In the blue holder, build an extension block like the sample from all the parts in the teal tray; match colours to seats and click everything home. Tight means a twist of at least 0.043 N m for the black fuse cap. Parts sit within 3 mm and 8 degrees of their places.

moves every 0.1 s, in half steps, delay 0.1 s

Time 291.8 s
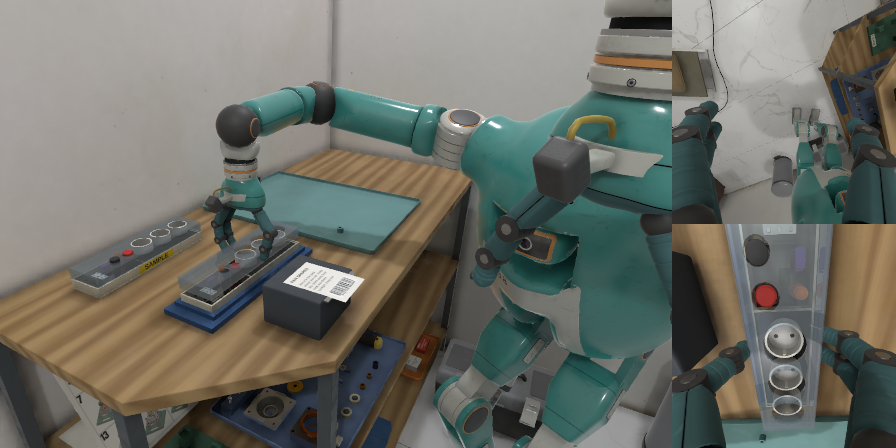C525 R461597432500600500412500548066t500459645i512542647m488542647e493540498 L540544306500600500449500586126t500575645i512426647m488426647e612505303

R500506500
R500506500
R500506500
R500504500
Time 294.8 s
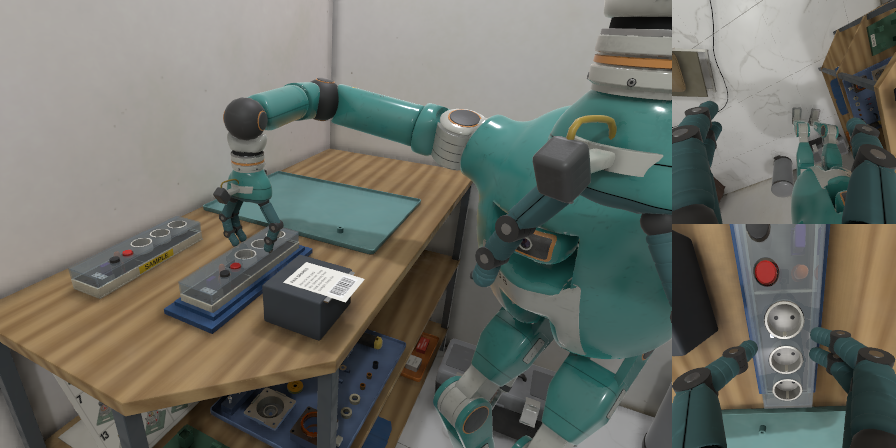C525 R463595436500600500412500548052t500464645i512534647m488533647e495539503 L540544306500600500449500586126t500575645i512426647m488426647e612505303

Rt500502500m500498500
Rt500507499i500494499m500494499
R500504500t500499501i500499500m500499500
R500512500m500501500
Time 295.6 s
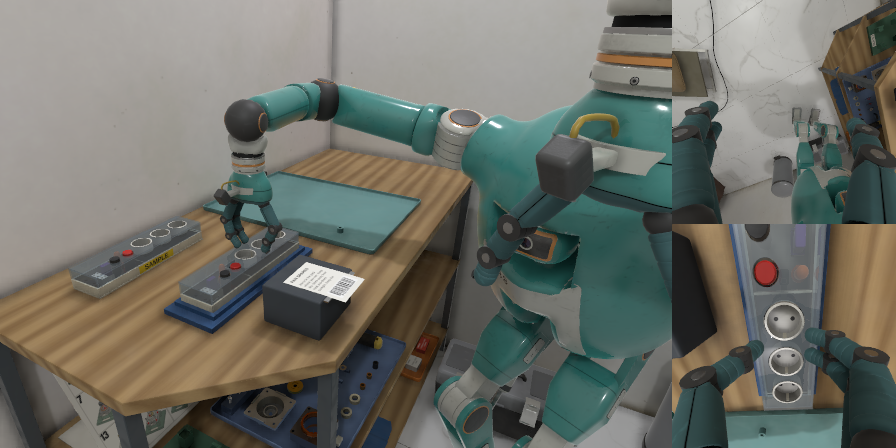C525 R463596436499600499412500548041t500471645i512529646m488529646e495539503 L541544306500600500449500586126t500575645i512426647m488426647e612505303

R498536499t500495501i500503501m500504501
R498538499
Rt500494502i500504502m500504502
Rt500494502i500504502m500505502
hold
R498532499t500491502i500507502m500508502
R498524499t500490502i500508502m500509503
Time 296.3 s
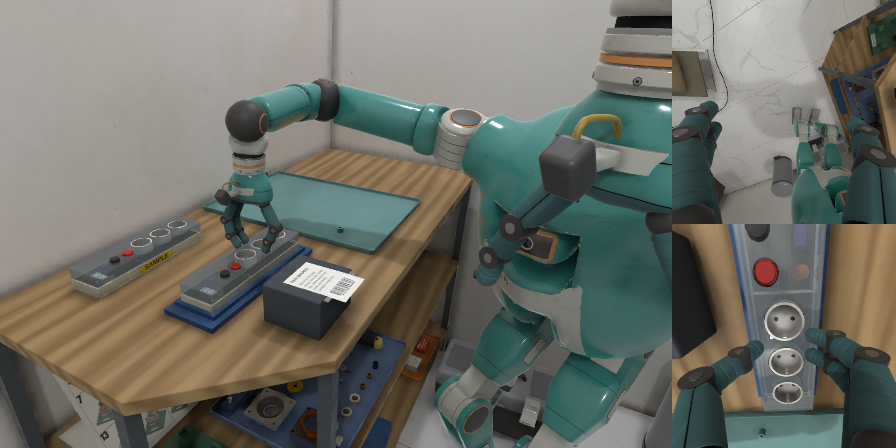C525 R463596436499600499412499548042t500470644i512529646m488529645e495540503 L541544306500600500449500586126t500575645i512426647m488426647e612505303

R498516499t500489502i500509502
R498506499t500488503m500510503
R498494499t500494501i500509502m500511502
R497480501t500503500i500508502m500510502
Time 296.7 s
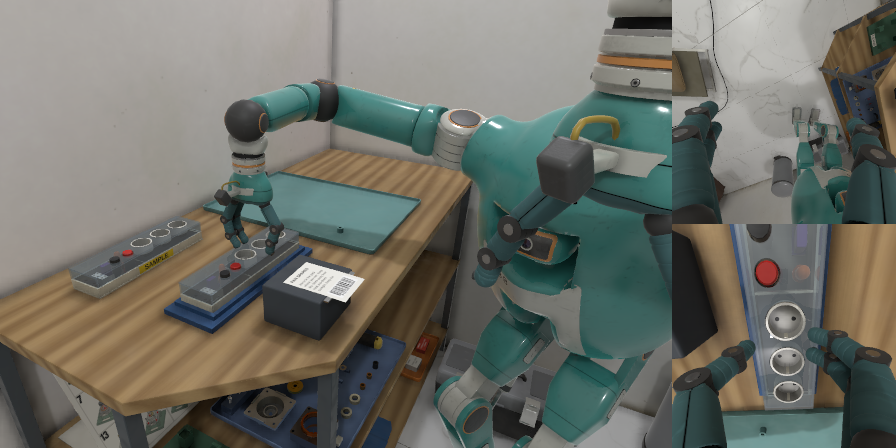C525 R463596435499600500412499548056t500460647i512534647m488532647e495540503 L541544306500600500449500586126t500575645i512426647m488426647e612505303

R507462504t500506499i500499500m500503500
R520448508i500495499m500496499
R532444512t500503499m500494498
R542444515
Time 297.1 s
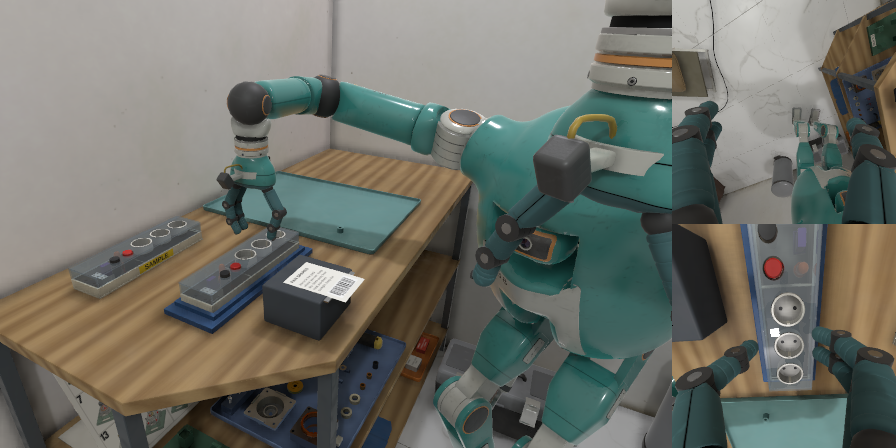C525 R466587437500600500412500548054t500465646i512535647m488537648e496537504 L540544306500600500449500586126t500575645i512426647m488426647e612505303

R542450515
R538456513
R531466509m500499500
R523474507
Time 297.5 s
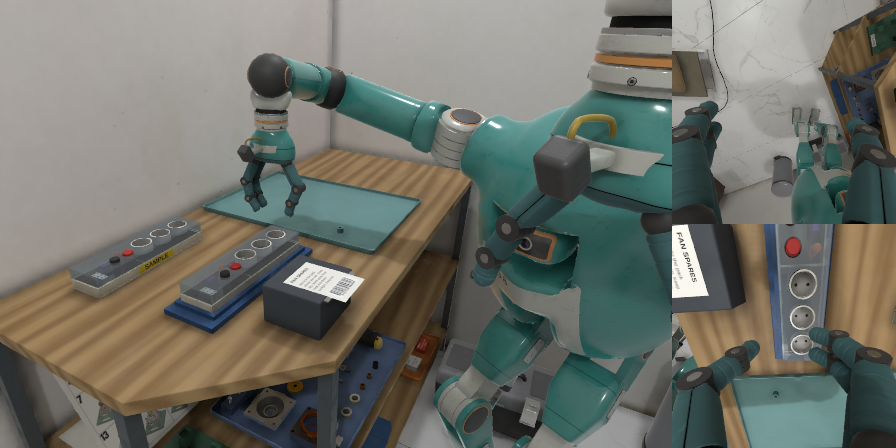C525 R475577440499600500412500548050t500466645i512533647m488534646e499533508 L540544306500600500449500586126t500575645i512426647m488426647e612505303

R515484506
hold
hold
hold
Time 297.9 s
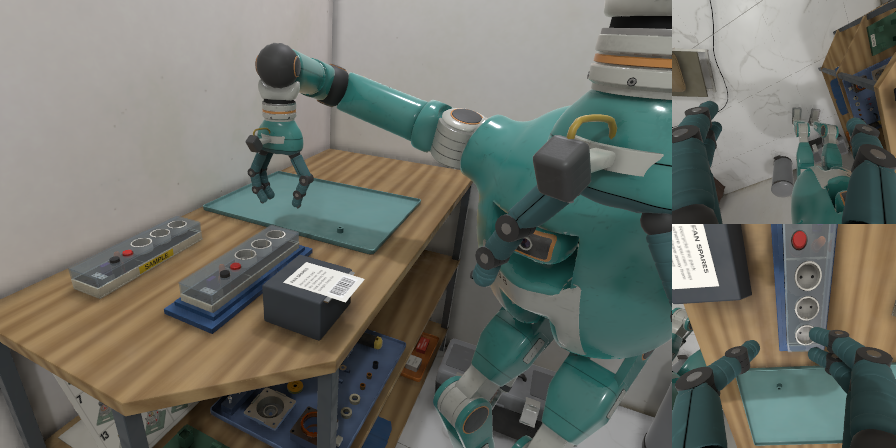C525 R477574441500600500412500548050t500466645i512533647m488533646e501532509 L540544306500600500449500586126t500575645i512426647m488426647e612505303

hold
hold
R500500500
hold
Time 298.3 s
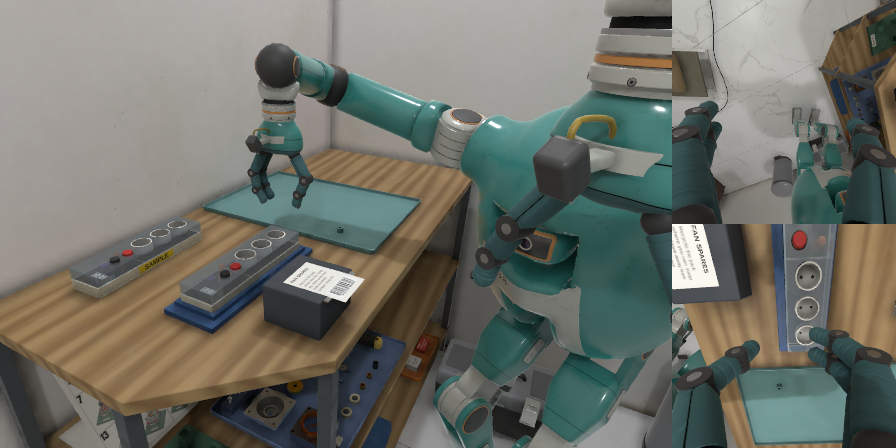C525 R477574441500600500412500548050t500466645i512533647m488533646e501532509 L540544306500600500449500586126t500575645i512426647m488426647e612505303

hold
hold
hold
hold
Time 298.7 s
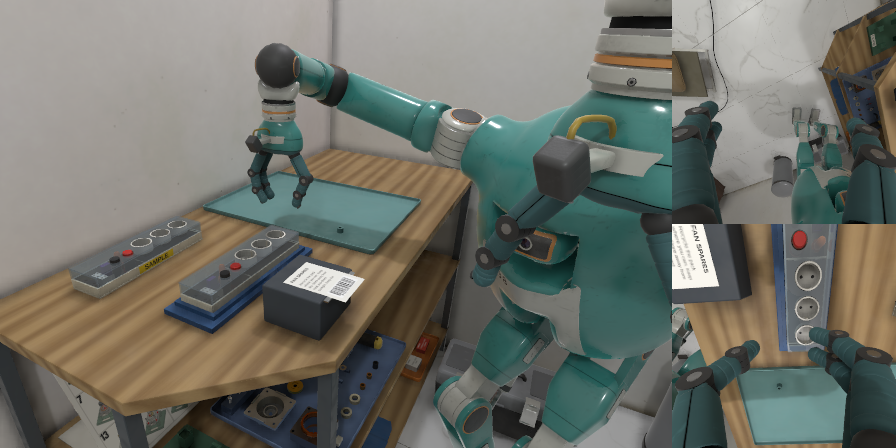C525 R477574441500600500412500548050t500466645i512533647m488533646e501532509 L540544306500600500449500586126t500575645i512426647m488426647e612505303

done
